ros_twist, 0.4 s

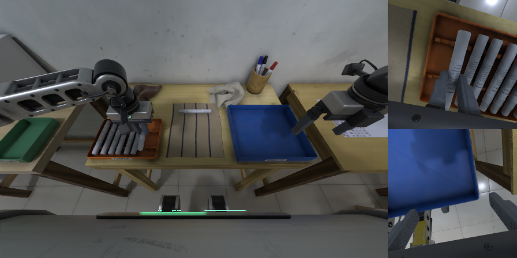R 310 -347 138, 0 0 -100, 0 -100 0, 110. L 360 179 59, 0 0 -100, -4 100 0, 16. Base. Head 0 56. Camera 111 0 441, 56 0 -83, 0 -100 0

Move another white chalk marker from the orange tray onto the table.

right_twist: {linear: {x: 0.000, y: 0.000, z: 0.000}, angular: {x: 0.00, y: 0.00, z: 0.00}}
right_gripper: {position: 0.110}
left_twist: {linear: {x: 0.042, y: -0.064, z: 0.019}, angular: {x: 0.00, y: 0.01, z: 0.67}}
left_gripper: {position: 0.012}
cmd_vel: {linear: {x: 0.000, y: 0.000}, angular: {z: 0.000}}
head: {pan: 0.00, tilt: 0.00}
